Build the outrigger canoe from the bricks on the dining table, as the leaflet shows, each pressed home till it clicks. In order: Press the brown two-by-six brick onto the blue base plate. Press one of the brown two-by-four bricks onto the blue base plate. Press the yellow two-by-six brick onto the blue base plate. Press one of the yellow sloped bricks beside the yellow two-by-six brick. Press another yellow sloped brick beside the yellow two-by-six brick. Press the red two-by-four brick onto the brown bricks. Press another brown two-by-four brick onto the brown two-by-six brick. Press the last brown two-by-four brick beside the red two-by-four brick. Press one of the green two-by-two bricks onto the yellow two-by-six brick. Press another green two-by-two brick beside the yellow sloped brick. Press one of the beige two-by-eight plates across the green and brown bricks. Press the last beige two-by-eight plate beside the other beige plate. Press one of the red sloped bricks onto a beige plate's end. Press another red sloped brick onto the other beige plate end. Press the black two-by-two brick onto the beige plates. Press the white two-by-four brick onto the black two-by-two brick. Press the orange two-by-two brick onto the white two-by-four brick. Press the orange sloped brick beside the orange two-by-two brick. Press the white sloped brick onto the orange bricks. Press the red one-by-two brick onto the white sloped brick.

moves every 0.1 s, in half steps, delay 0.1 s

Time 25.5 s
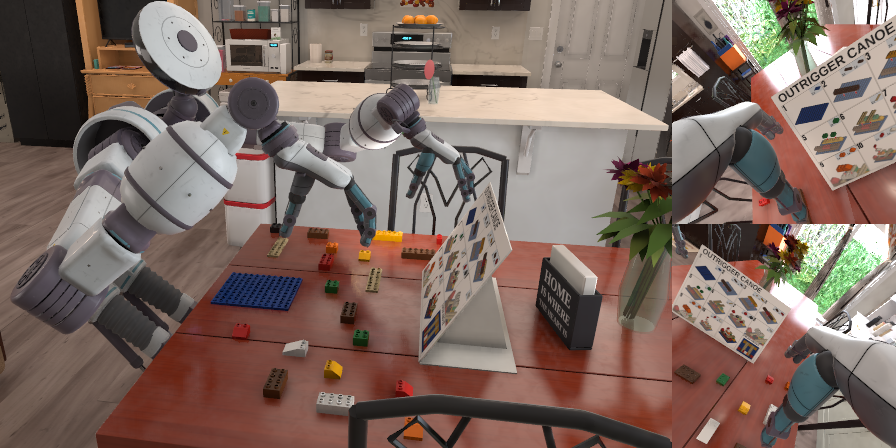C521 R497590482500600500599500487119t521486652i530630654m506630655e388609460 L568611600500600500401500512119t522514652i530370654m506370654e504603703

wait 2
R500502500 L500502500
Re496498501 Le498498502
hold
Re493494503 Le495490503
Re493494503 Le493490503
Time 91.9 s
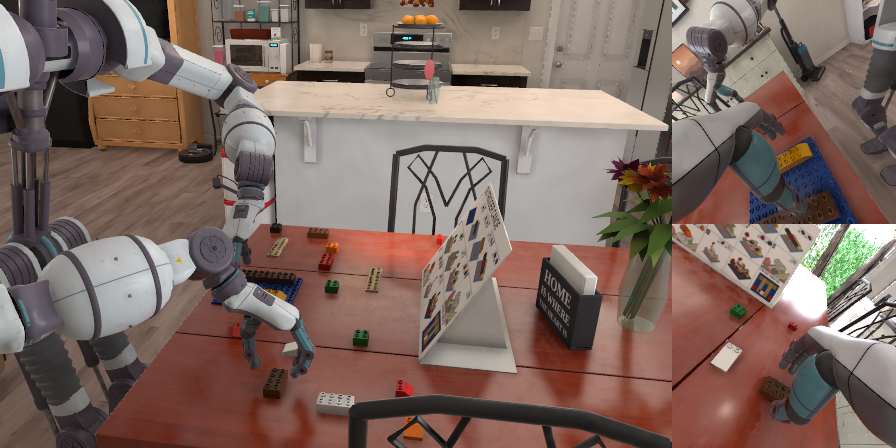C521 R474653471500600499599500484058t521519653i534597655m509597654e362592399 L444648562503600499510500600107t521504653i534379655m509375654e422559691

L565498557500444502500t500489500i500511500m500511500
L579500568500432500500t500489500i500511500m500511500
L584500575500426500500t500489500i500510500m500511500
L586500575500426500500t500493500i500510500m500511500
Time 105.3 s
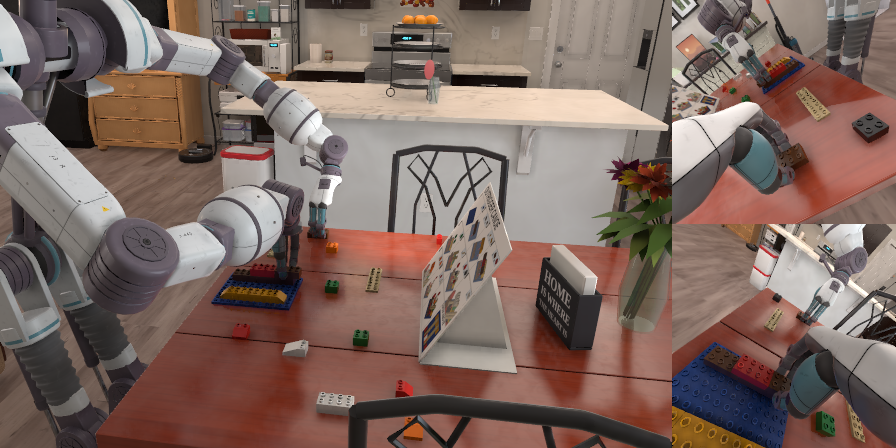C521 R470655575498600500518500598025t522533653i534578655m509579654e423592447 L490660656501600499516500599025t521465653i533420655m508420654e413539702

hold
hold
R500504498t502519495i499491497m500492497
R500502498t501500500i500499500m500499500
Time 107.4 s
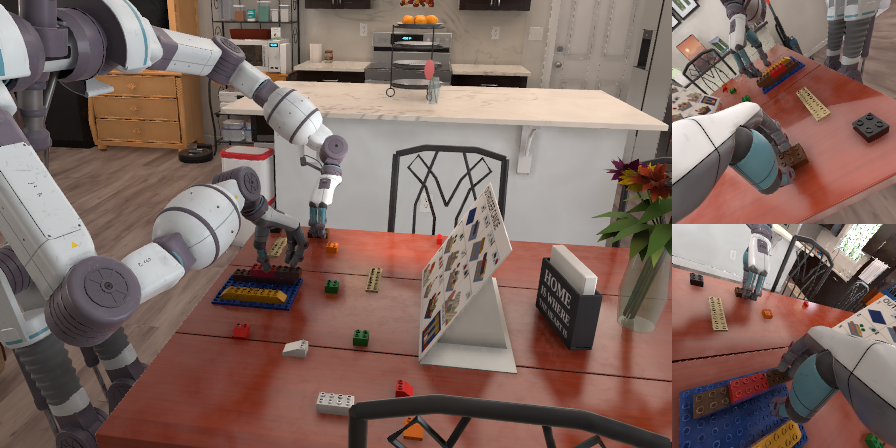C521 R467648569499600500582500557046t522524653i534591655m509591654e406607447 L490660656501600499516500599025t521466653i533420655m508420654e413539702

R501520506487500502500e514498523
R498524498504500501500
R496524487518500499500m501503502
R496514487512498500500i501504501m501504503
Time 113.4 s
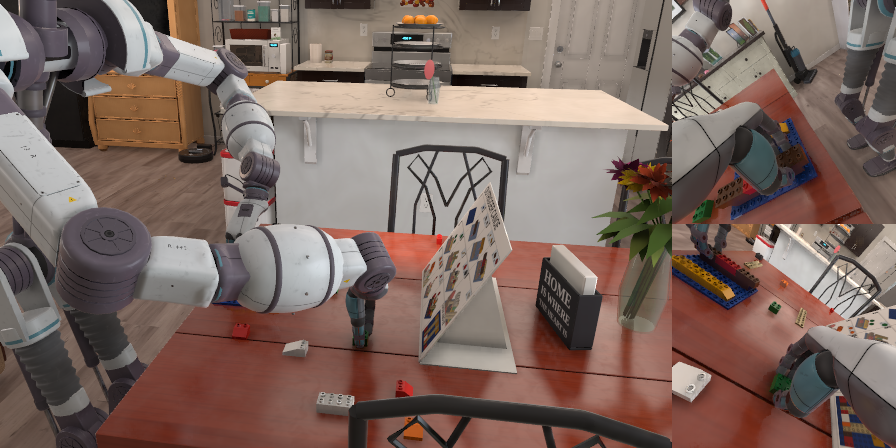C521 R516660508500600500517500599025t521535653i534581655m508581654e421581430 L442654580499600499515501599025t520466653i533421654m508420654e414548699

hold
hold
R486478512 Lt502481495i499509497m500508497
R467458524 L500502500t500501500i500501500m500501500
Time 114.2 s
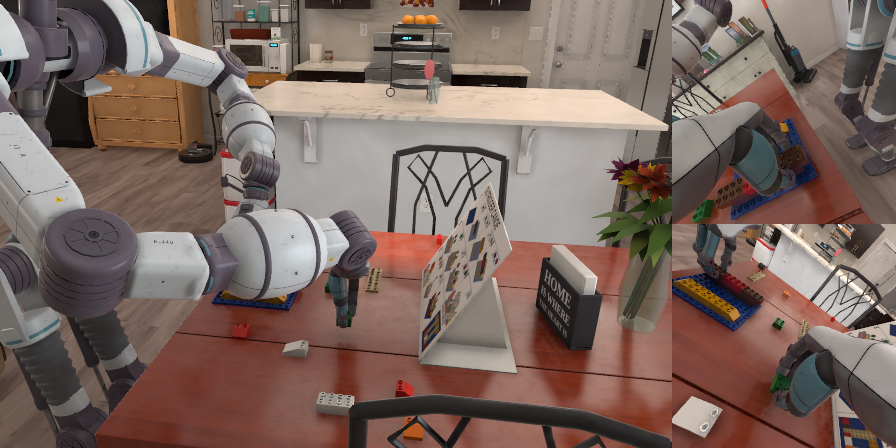C521 R504652517501600499517501599025t521535653i534581655m509581654e417580424 L442654580499600500514500599029t520469653i533420655m508419654e414548699

R382492590502502502500e477518492 L502464509t500504500i500495500m500495500
R382498590e480524500 L505444515t501508500i500489500m500490500
R384498588e482528509 L511456530t501510501i500488500m501487500
R387502585e485532514 L511486541t501510500i501488500m501488500
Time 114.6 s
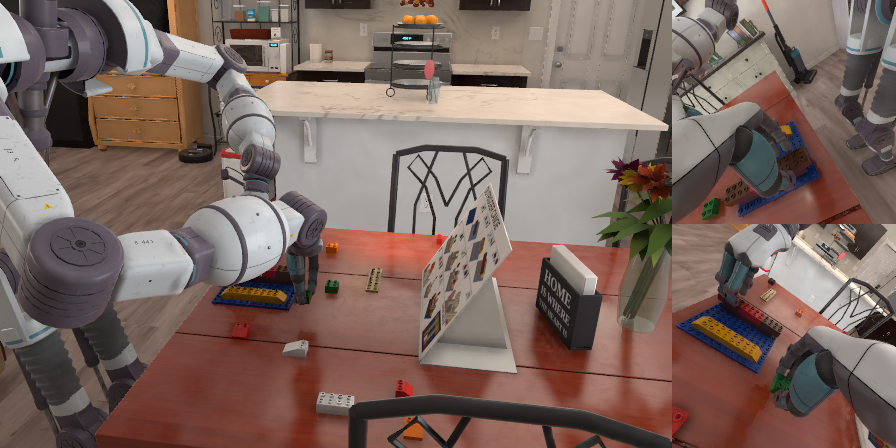C521 R481649535501600499518501598025t521535653i534581655m509581654e413582421 L443648581499600500515500599038t520472653i533414655m508414654e413543701

R408502570e489530516 L510502532t501506500i501494500m501494500
R433502553e493524515
R464506528e494516509 L502502500500500500500i500499500
R486510510e495508503
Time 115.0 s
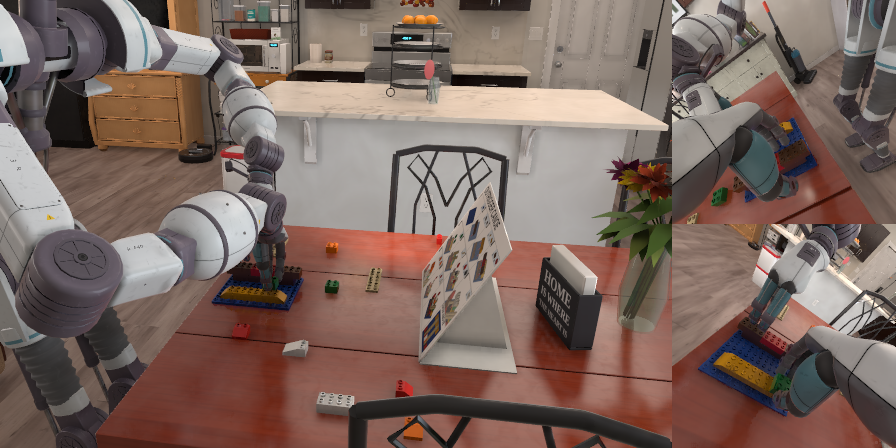C521 R462649550500600499518501598025t521535653i534581655m509581654e410588424 L444646587499600500514500599058t521481653i534403655m509403654e411538702

R498512500502500502500
R500510500
R500506500502500500500
hold
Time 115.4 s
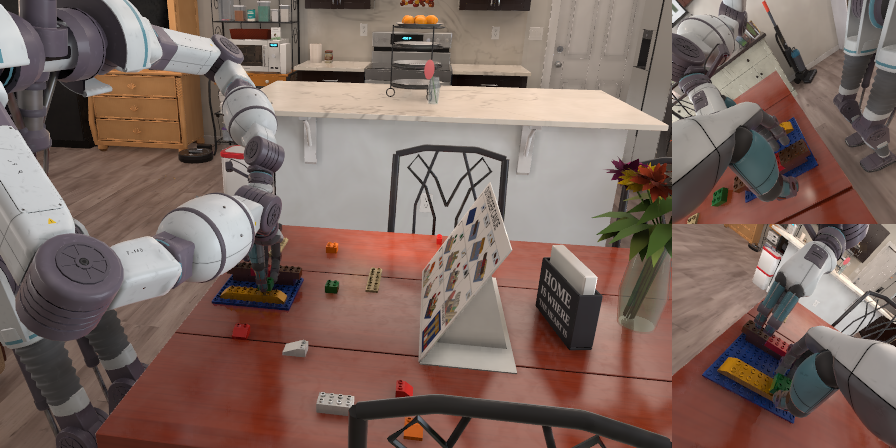C521 R460651551499600500518500598025t521535653i534581655m509581654e410589425 L444646587499600500515500599059t522482653i534403655m509403654e411538702

hold
hold
R500502500
hold
hold
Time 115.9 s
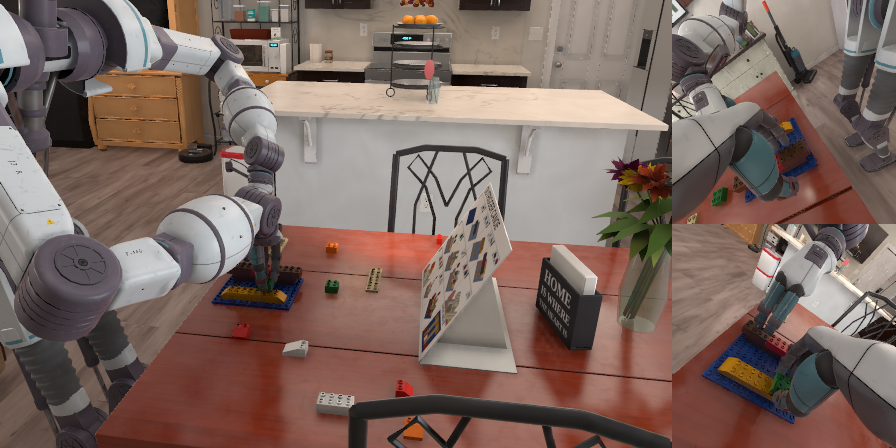C521 R461651552500600501518499598025t521535653i534581655m509581654e409590425 L444646587499600500515500599059t522482653i534403655m509403654e411538702

hold
Li500498500
Rt503525492 Lt500507502i498490502m499511496
Lt500519502i494482502m498531477
Lt500526500i491475499m499539453
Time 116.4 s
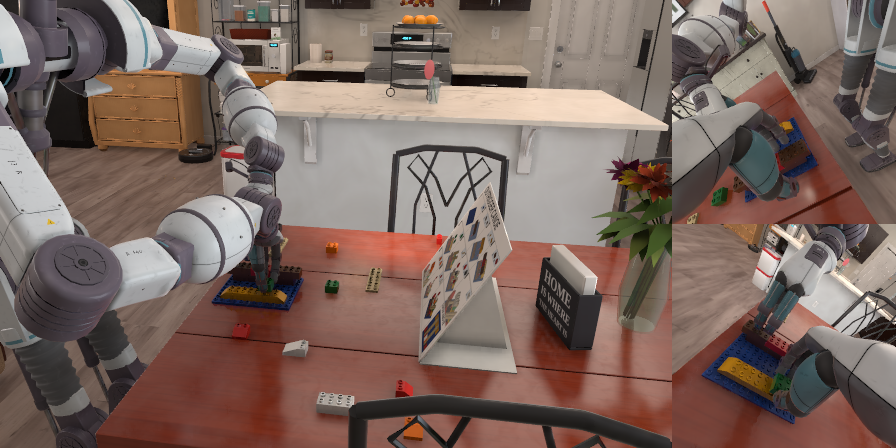C521 R461651552500600501518499598025t521535653i534581655m509581654e409590425 L444646587499600500515500599061t522483653i533399655m509405653e411538702

Lt500524497i491479496m501528448
Li494487496m501512464
Lm501502486
Lm500501495
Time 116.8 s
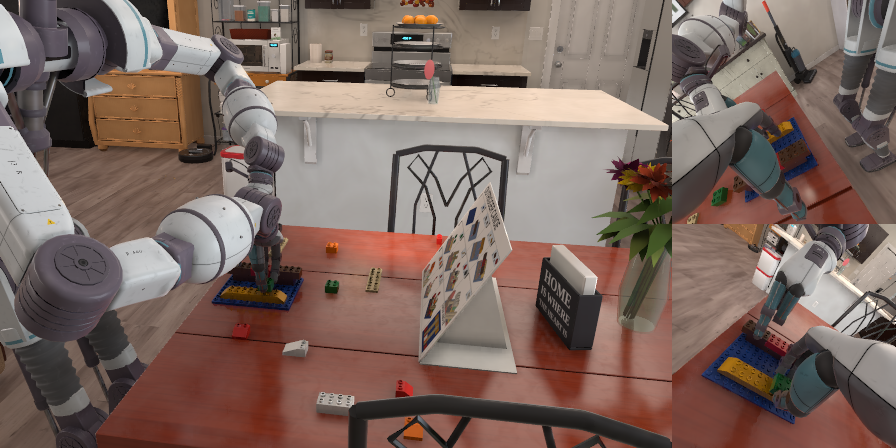C521 R461651552500600501518499598025t522535653i534581655m509581654e409590425 L444646587499600500514500599082t521511653i523373653m508445598e411538702

hold
hold
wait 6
R498504498498502500500 L502500509500510500500t500492501i499510502
R496508497498504500500 L506500521500522500500t500489501i499514502
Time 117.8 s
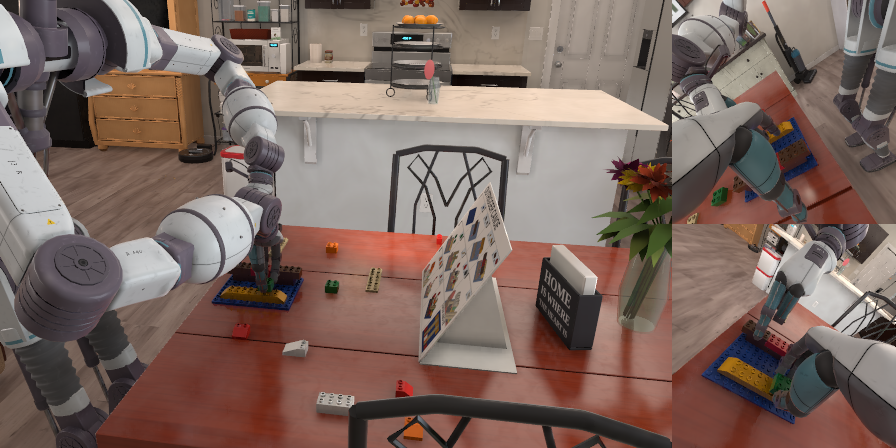C521 R461652552500600501518499598025t522535653i534581655m509581654e409590425 L444646587499600500515500599085t521513652i522371653m508446593e411538702

R498510500 L513502541500540500500t500487501i500515501
R502510502500502500500 L518502558500556500500t500489500i500512500
R504508503 L524500570500566500500t500489500i500510500
R504508503 L525500574502572500500t500489500i500510496
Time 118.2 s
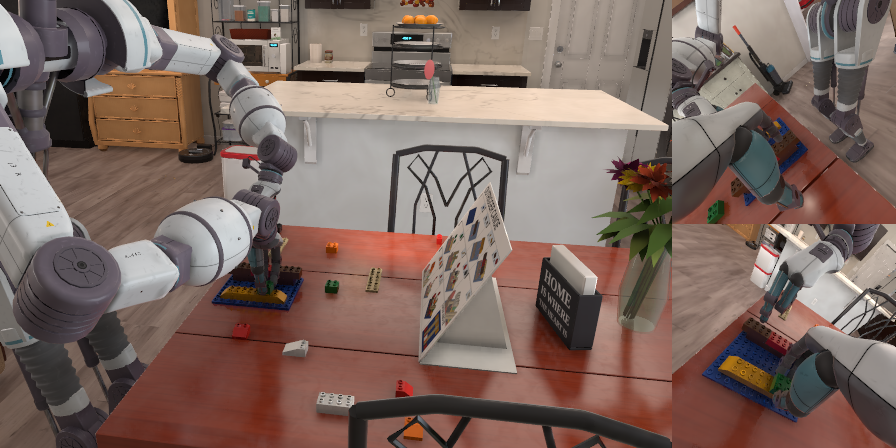C521 R460653552500600500520500598025t522535653i534580655m509581654e409591425 L447646596500600499544500590060t522498653i522389654m508446593e412538702

R502512502t504527492i498485496 L525500576502574500500t500490497i501511490
R500516500496500499500 L526500576502576500500t501489491i502510486
R500520502492500500500t504528491i497485495m499487495 L526504576504576501500t502489484i503509485
R500518502491500502500 L526512578504576501500t502491483i501503492e528522483
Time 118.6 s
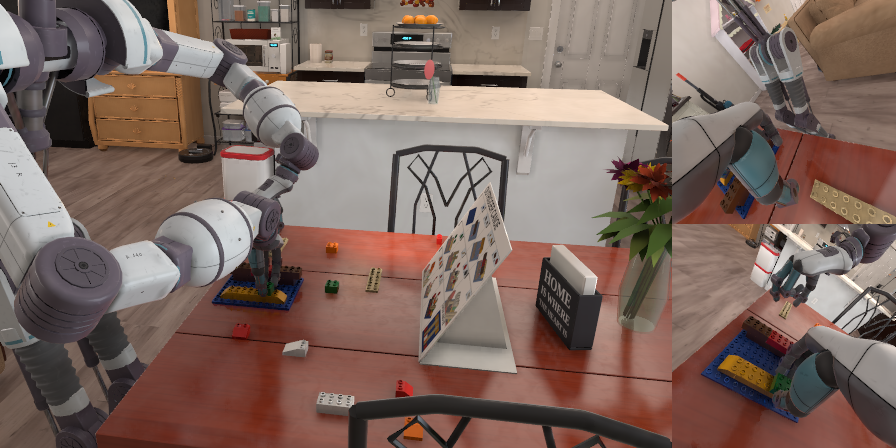C521 R461654552500600499520501598025t522534653i534580655m509581654e409591426 L452646611501600498583500556038t522483648i523404642m508446593e415541700

R498518498504500501500 L528520578504574501500t501496490i501504495
R500516492519500497500t503531489i498485495m499487495 L528528577504572501500t500496495
R499510494513500498500t504534488i498484495m499486495 L524538568504566501500t500495500i501505499m500500498
R500504498498500500500t504536487i498482494m499484494 L520544557504556499500t500500499i500501500m501500500
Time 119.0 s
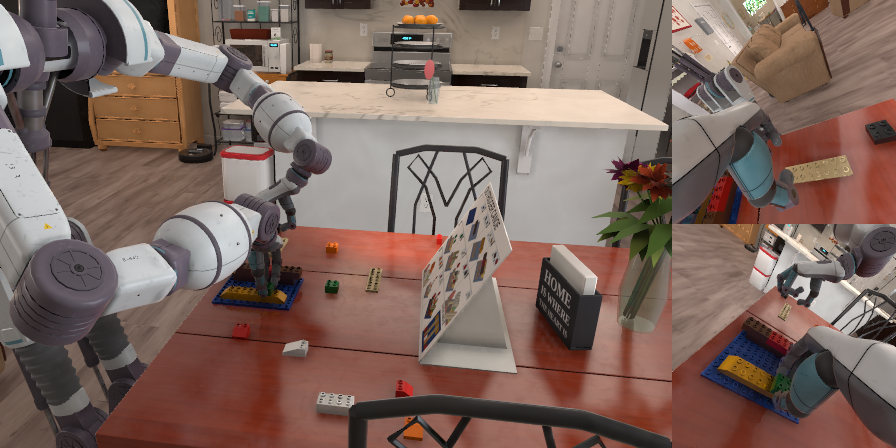C521 R460655552500600502520498598025t521534653i533579654m509580654e408592425 L456649625500600498599500514029t524476634i525409635m508446593e419545698

R502504502492500500500m499482493 L515550537504538499500t500501500i500501500m501500500
L510552522504520499500t501495498i501506498m500500498
R500504500m499483493 L503536507t500500499i500499500m499500500
Rt504534488i498483495m499484494 L502516502502502498500t500499500
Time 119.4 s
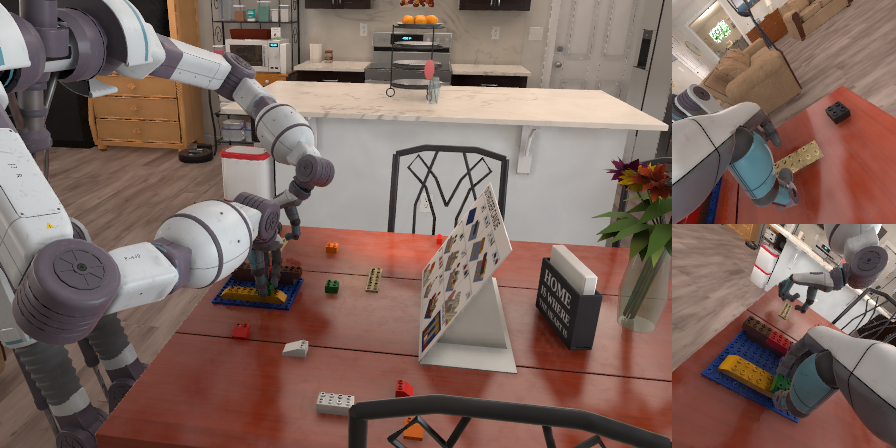C521 R460655552500600500520500598025t521535653i534580654m509581654e408592425 L459660634499600499599501485022t524473633i525414634m509446591e421550695

Rt504532489m499485494 Lt500502500
Ri498484495 L500502500m500500501
Rt503530490m499486495
Rt503529490i498485495
Rt503529491
Rt503528491m500487495
hold
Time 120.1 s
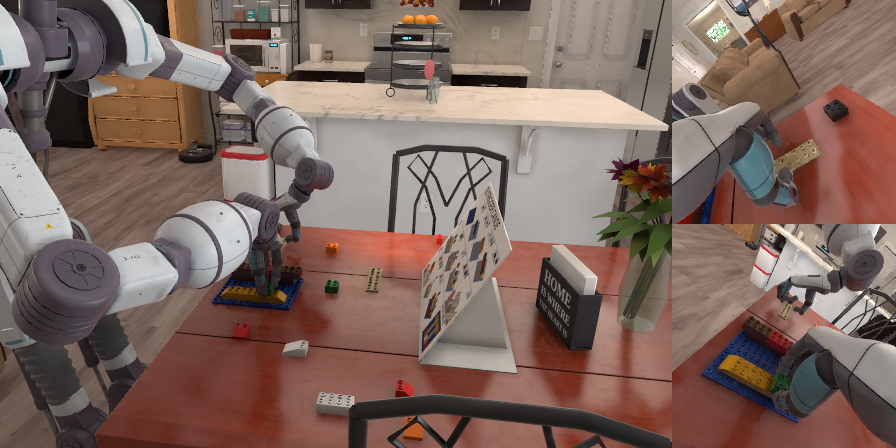C521 R460654552500600500520500598025t521535653i534580654m509581654e408592425 L459661634500600500599500485025t524474633i525410635m508446593e421552694

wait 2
Rt501515496i499493498m499493498
R500502498t499500500i499500500m500499500
Rt500499500i500501500m500501500
R500500500
R500490500t500500499i500501500m500501500
R500478500t500499500m500501500
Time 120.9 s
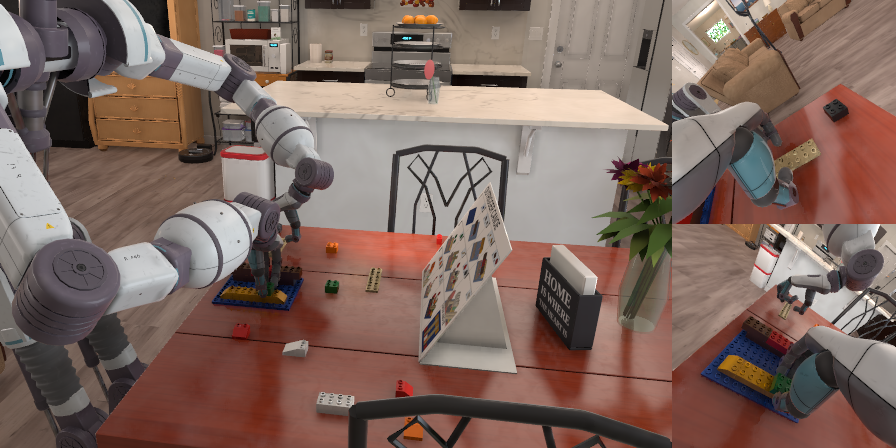C521 R461654552500600500520500598029t521532653i534582655m509582654e408592425 L459661634500600500599500485025t524474633i525410635m508446593e421552694

R502466500t500496500i500505500m500505500
R509464504t500492501i500508500m500508500
R534468514t500490500i500511500m500510500
R564478526500498502500t500490500i500511500m500510500
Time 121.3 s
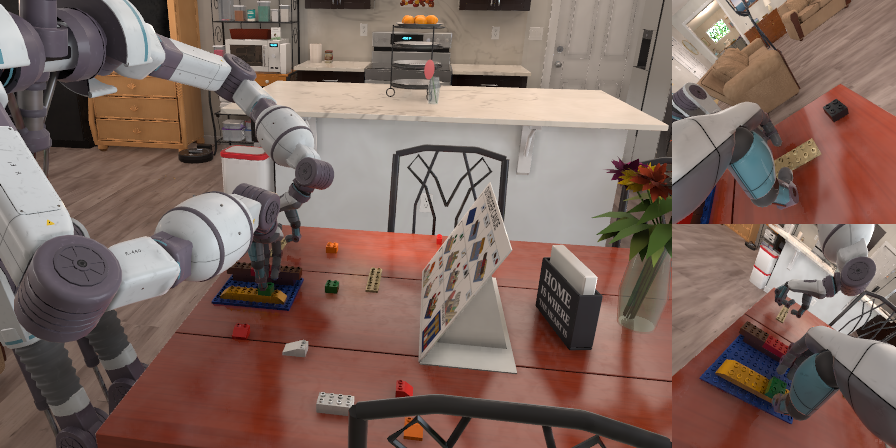C521 R461649552500600500520500598037t521529653i534586655m509587654e410589425 L459661634500600500599500485025t524474633i525410635m508446593e421552694

R598492541e566478563
R623502549498498500500
R630514555498498500500
R619524551500496500500
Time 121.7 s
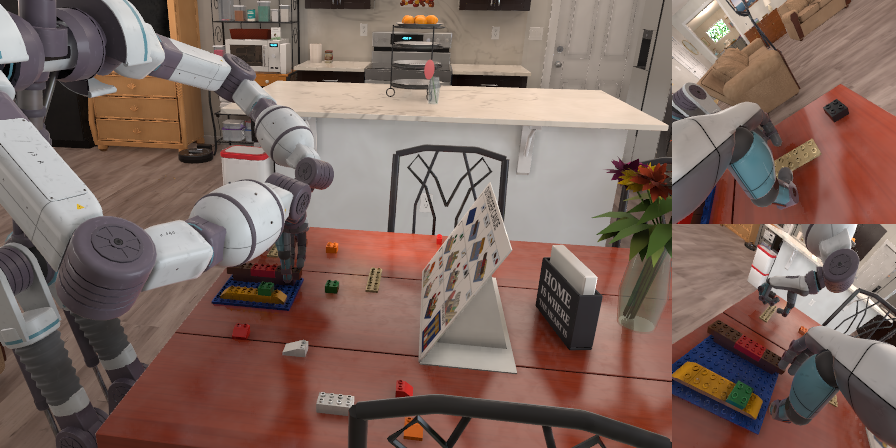C521 R479646559500600500519500598057t521519653i534597655m510597654e422585436 L459661633500600500599500485025t524474633i525410635m508446593e421551694

R591532537
R559534523
R527528509
R508516501
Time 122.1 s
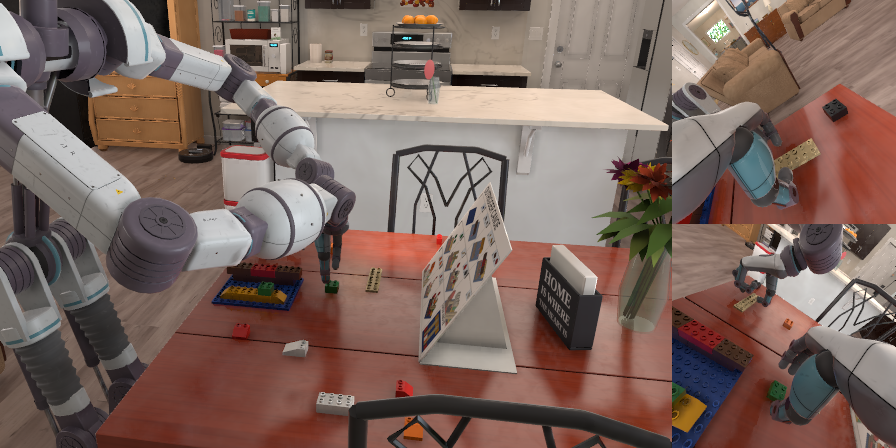C521 R499652566498600499517501599058t521519653i534597655m510597654e430585453 L460661634500600500599500485025t524474633i525410635m508446593e421552694

hold
R498502500
hold
hold
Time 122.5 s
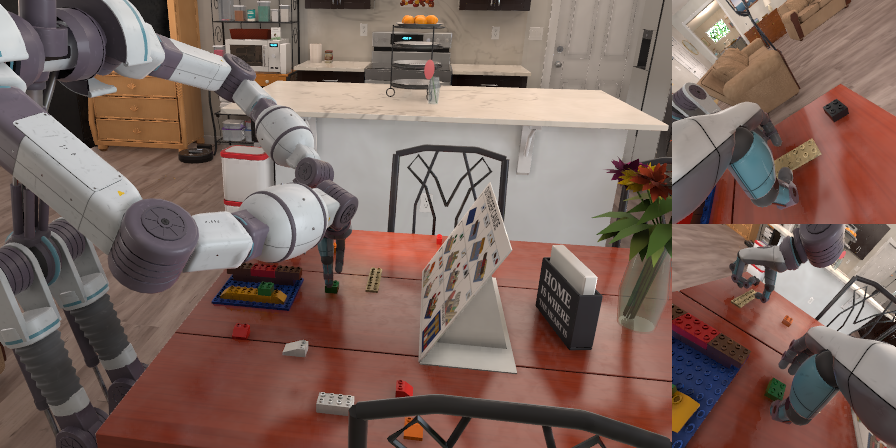C521 R500654567499600500517500599058t521519653i534597655m510597654e430586454 L459661633500600500599500485025t524474633i525410635m508446593e421551694

hold
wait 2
R500516500t500505500i500496500m500496500
R502532500t500508500i500493500m500493500
R500538500t500511500i500490500m500490500
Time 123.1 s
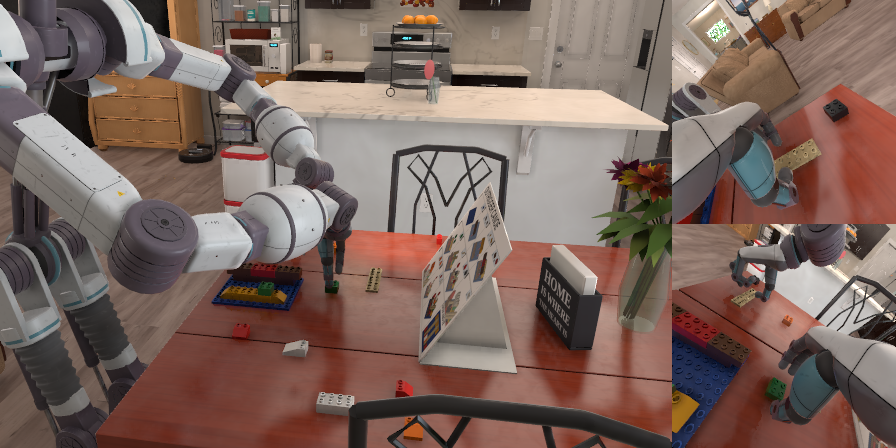C521 R500656567500600500517500599054t521521653i534595655m509595654e430586454 L459661634500600500599500485025t524474633i525410635m508446593e421551694

R500530500t500511500i500489500m500489500
R500518500t500510500i500489500m500489500
R500508500t500508500i500494500m500495500
Rt500498500i500494500m500495500
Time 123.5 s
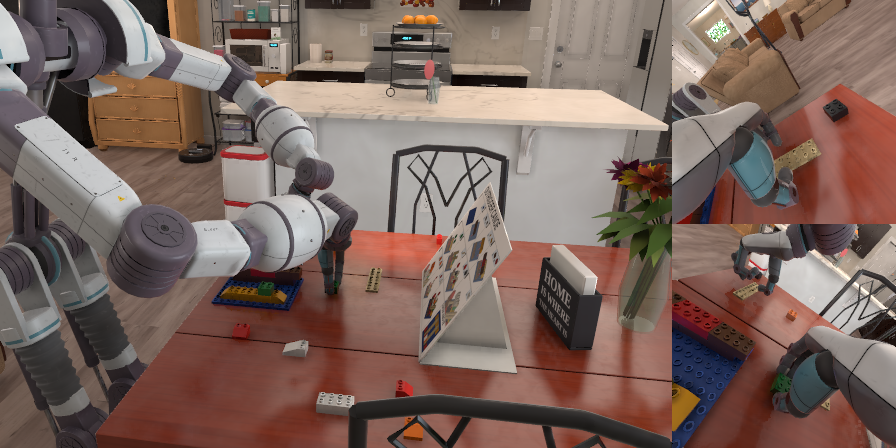C521 R500661567499600500517500599029t521533653i534583655m510582655e429589456 L459661634500600500599500485025t524474633i525410635m508446593e421552694

Rt501510497i499494498m499494498
Rt503525492i498487496m499488495
Rt505537486i497484494m499485492
Rt504535487m499485493
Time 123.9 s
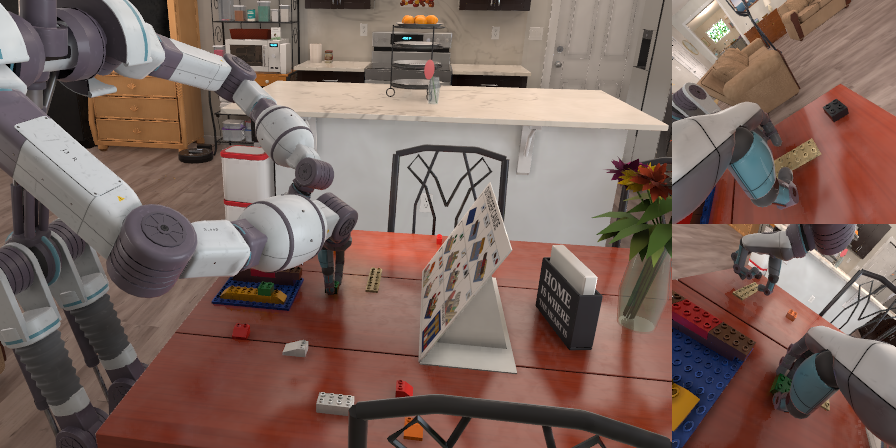C521 R500661567500600500517500599026t521533653i534580654m509580654e429589456 L459661634500600500599500485025t524474633i525410635m508446593e421552694

Rt504536487i498482494m499484493
Rt504535488
R496484499
R486458497t504534488e508480477
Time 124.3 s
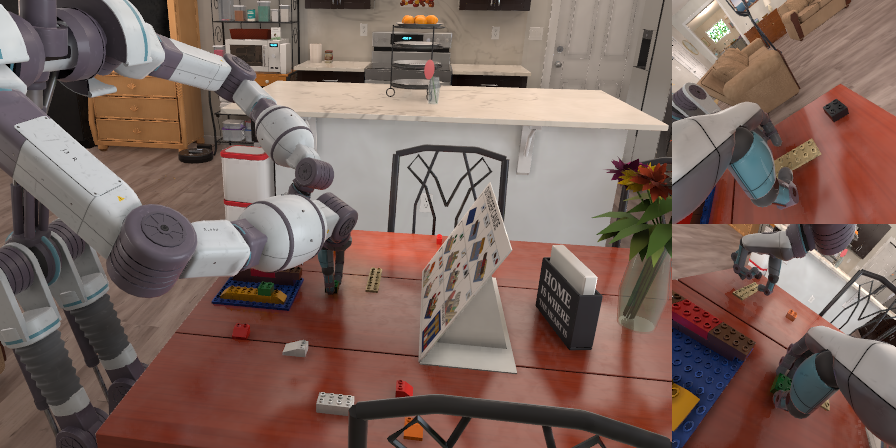C521 R500661567500600500517500599025t521535653i534580654m510580654e429589456 L459661634500600500599500485025t524474633i525410635m508446593e421552694

R463438491t503532489i498483495m498484494
R428436483t503530490i498484495m498485495
R393446474t503529491m499486495
R370456468t503527491i497485495
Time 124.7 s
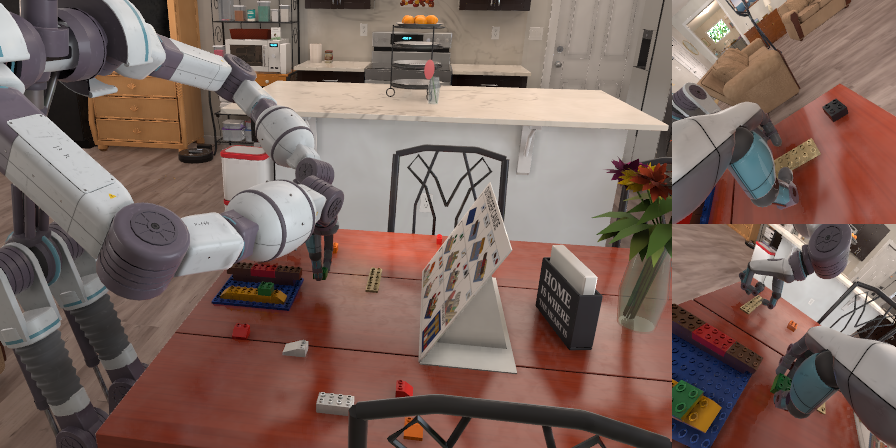C521 R490649565500600499517500599025t521535653i534580655m509580655e428586448 L459661634500600500599500485025t524474633i525410635m508446593e421552694

R358472465t503526492i498486496m499487495
R354488465499498504500t503525492i498487496e441510426
R362506468t503526492e441514436
R377518471e440518448
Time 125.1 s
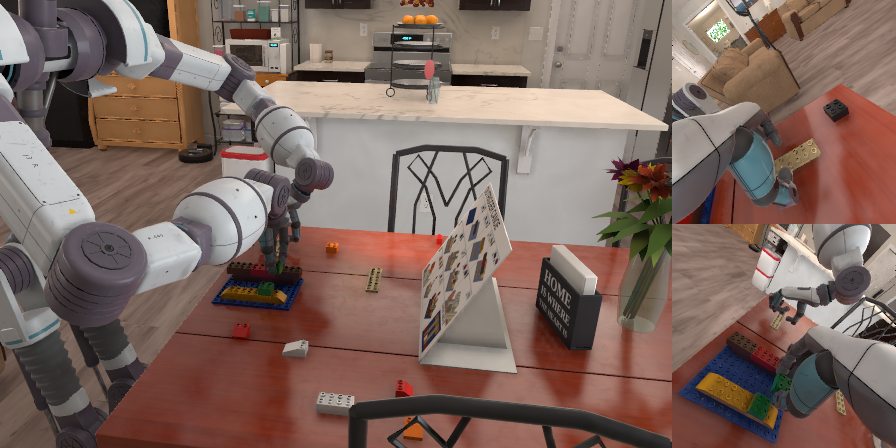C521 R461644558500600499517500599025t521534653i534580655m509580655e417587431 L459661634500600500599500485025t524474633i525410635m508446593e421552694

R404530480499500504500
R443536487t503528491i498485495
R474534495
R492524499
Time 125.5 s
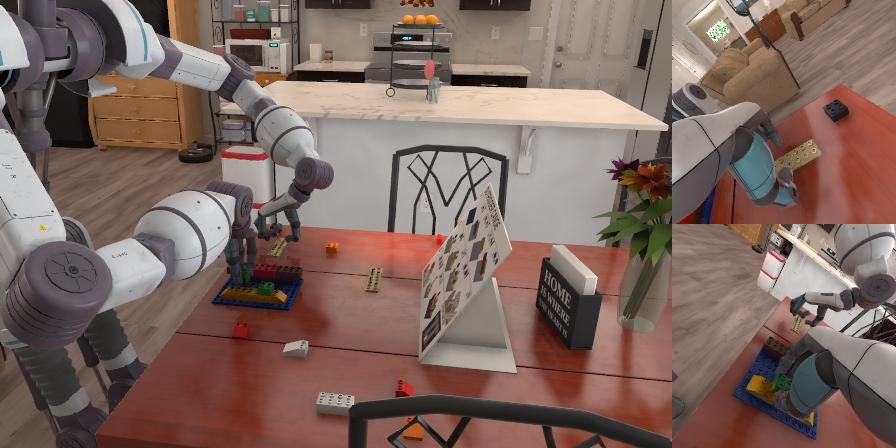C521 R445650554499600499517501599025t521534653i534580655m509580655e406591423 L459661633500600500599500485025t524474633i525410635m508446593e421551694

R498510500m499486494
hold
hold
Rt504529490
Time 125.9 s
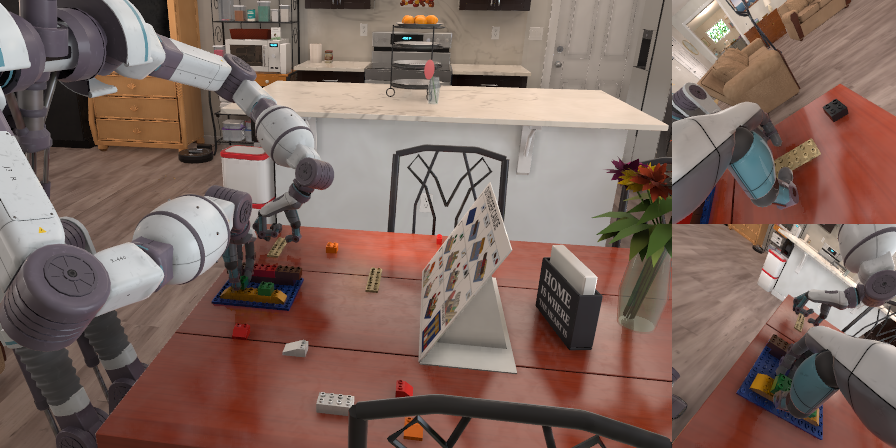C521 R444652554499600499517501599025t521534653i534580654m508580654e405593423 L459661634500600500599500485025t524474633i525410635m508446593e421552694

hold
hold
R500504498 L502512500
R499508496502502502500 L502524500
R498512498 L500528500
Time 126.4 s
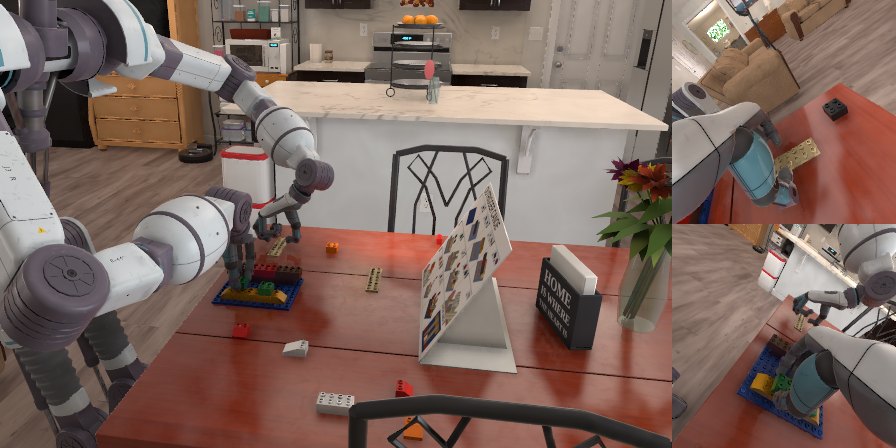C521 R444652554499600499516501599025t521534653i534580654m508580654e405593423 L460662634500600500599500485025t524474633i525410635m508446593e421552694

R502508500t503530490i498484495m500485494 L500520500
R504506503 L500510500500500498500
R503506505
R502512502498500500500
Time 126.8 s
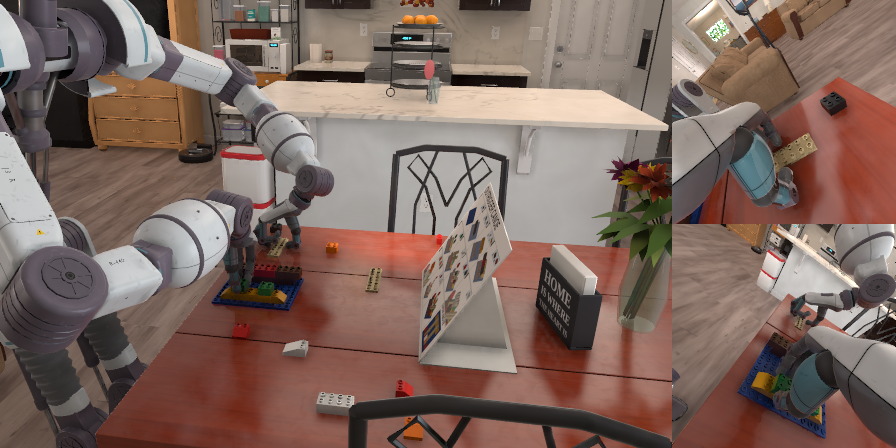C521 R444654554498600500517500598025t521534653i534580654m509580654e404593423 L460666634500600500599500485025t524474633i525410635m508446593e422554693

R500516502496500501500
R500520502492500500500t503529490i498485495m499486494
R500520502492500500500
R498518498504500499500
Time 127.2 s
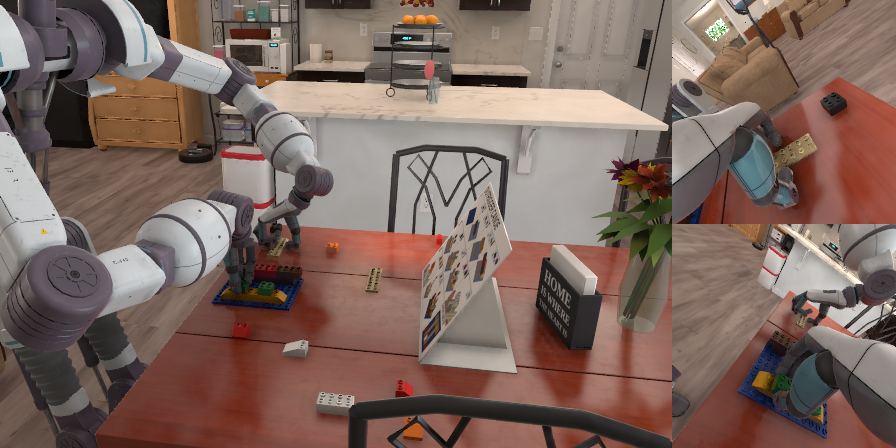C521 R444655555498600497517504598025t521534653i534579654m510579653e405594425 L459666634501600500599500485025t524474633i525410635m508446593e422554693

R498516491518500499500t504534488i498484495m498485494
R500510492512500500500t505536487m498485494
R500504498498500502500i497483495
R500504502492500500500m499482493
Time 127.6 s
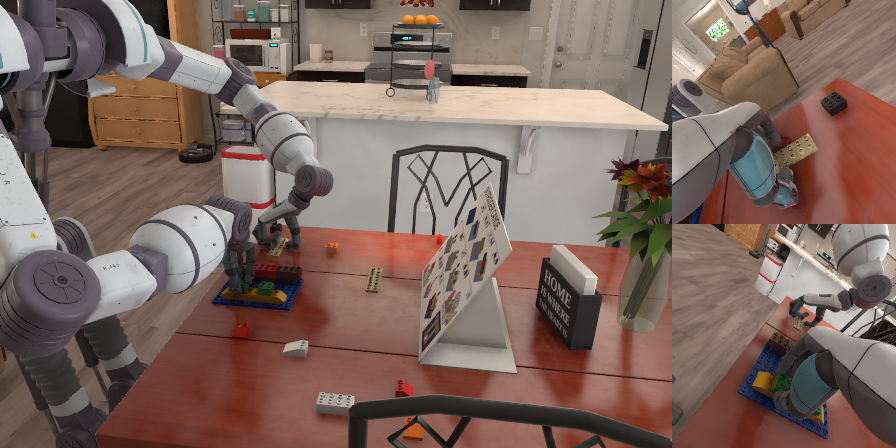C521 R444655554498600503517497598025t521535652i534580654m509581654e402594422 L459666633500600500599500485025t524474633i525410635m508446593e422554693

hold
hold
R500504498
Rt504533489m499484494
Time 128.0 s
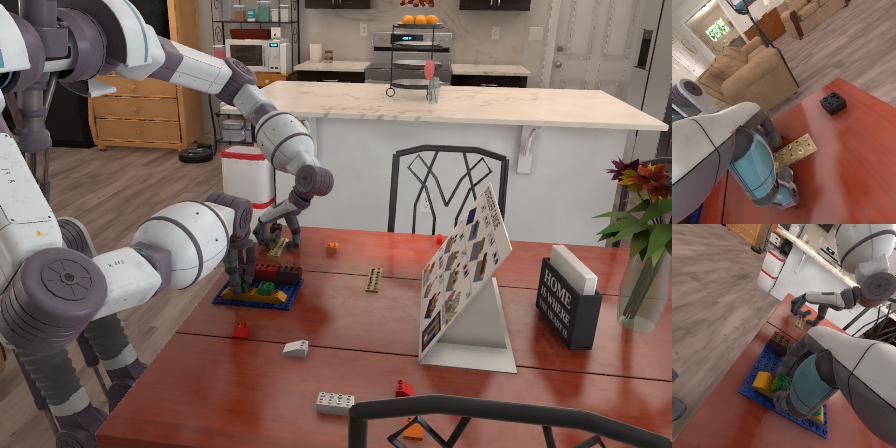C521 R444655554498600500517500598025t520534652i533580654m509580654e404594424 L459666634500600500599500485025t524474633i525410635m508446593e422554693

Rt502517495i499491497m500492497 Lt500497500i500503500
R500502500t500500499i500499500m500499500 L502504500t500493500i501507500
Rt500499500i500501500m500501500 Lt500490500i501510500
Lt500499500i500501500
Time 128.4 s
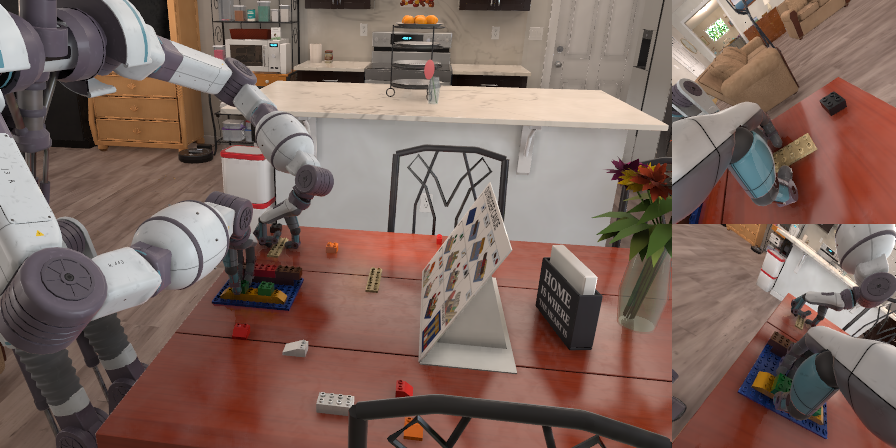C521 R444655554498600500517500598026t520533652i533580655m509581654e404594424 L460666634501600500599500485022t524471633i525413635m508446593e422554693

R500494498t500501500i500501500m500501500 Lt500494498i501506498m500500497
R500482500t501500500i500501500m500501500 Lt500495498i501505498m501501496
R505468497t500496500i500505500m500505500 Lt500494498i501507498
R512458488t501492501i500509500m500509500 Lt501494498m500500496
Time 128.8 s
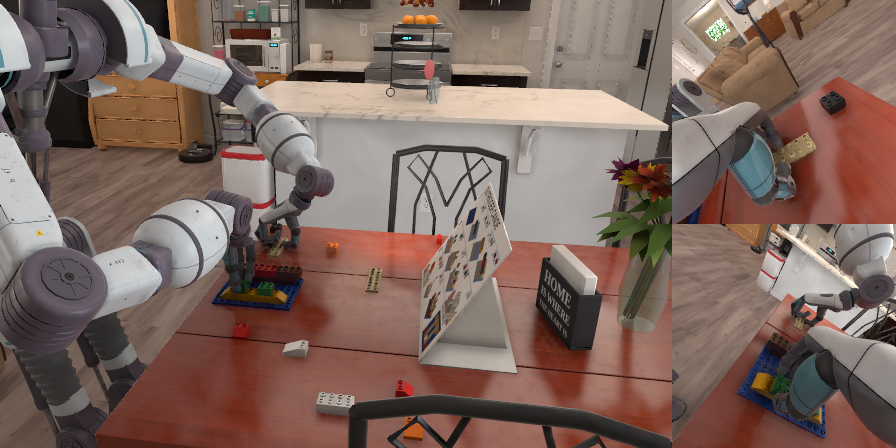C521 R444653554498600500518500598030t521532652i533582655m509583654e404594423 L460666634501600500599499485013t524465632i526418634m509446590e422554693

R520464477t501489501i500511500m500511500 L498502500t501493498i501508498
R527480473t501490500i500511500m500511500 Lt500492498m500499497
R524494478t500494500 Lt501491497i502509497m500499498
R514498488 Lt501490497i502510497
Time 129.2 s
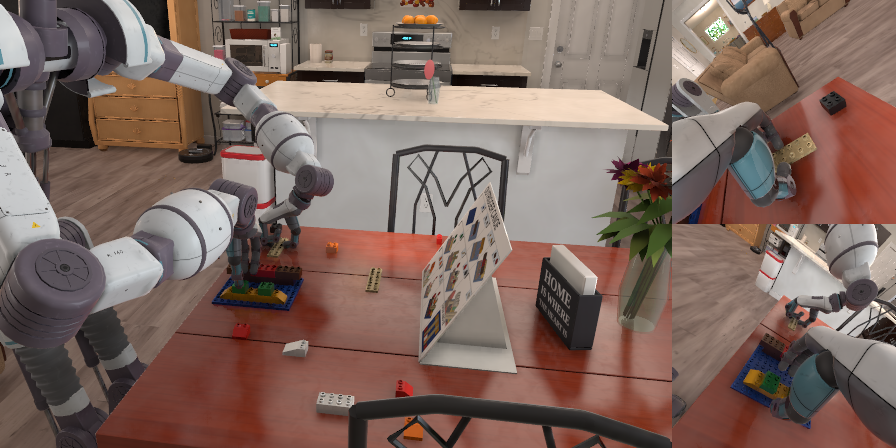C521 R449647550498600500518500598054t521520653i533595655m509595654e405589420 L460666634501600500599499485013t524465633i526419634m509446586e422554693

Rm500501500
Lt500489496i501511496m500500499
L500504500
Lt501487495i502512495m500500498
Rt500497501i499505501m499494498
Rt500487502i496516502m498475485
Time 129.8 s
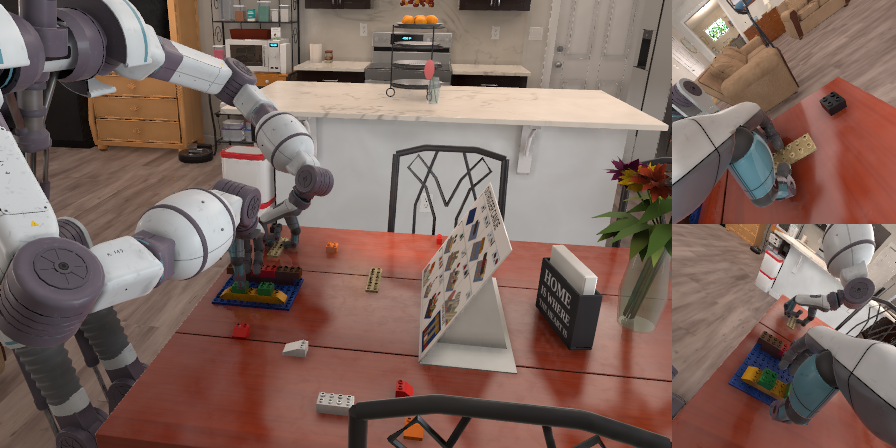C521 R450646549498600500518500598058t521519653i533597655m509597654e405588420 L460666634501600500599499485013t524465633i526419635m509445584e422554693

Rt500476501i494525500m498461462 Lt501486494i502513494m500500499
Rt501475499i493524498m500467450
Rt501480497i493516496m501482461 Lt501485494i502514494m500500499
Ri494508497m501496477
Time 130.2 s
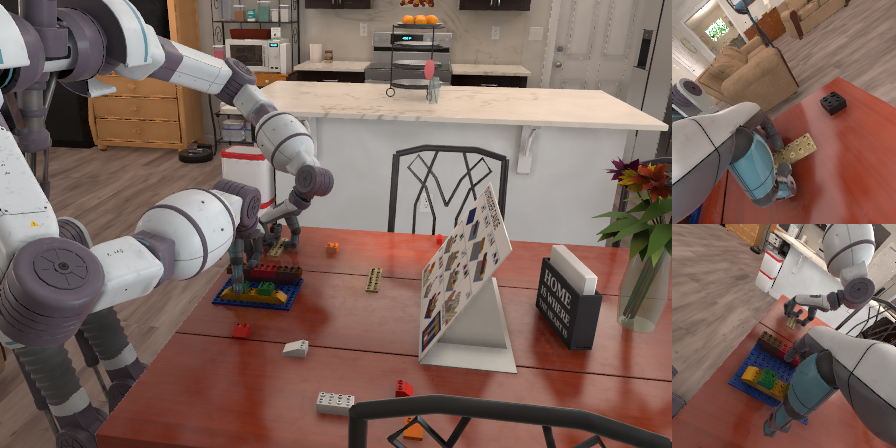C521 R450646549498600500518500598077t521493654i526625655m507557609e405588420 L460666634501600500599499485013t525465633i526419635m509445583e422554693

Rm501499490 Lt501484493i502515493m500500499
Rm500500494
Lt502482493i503516493m500500499
hold
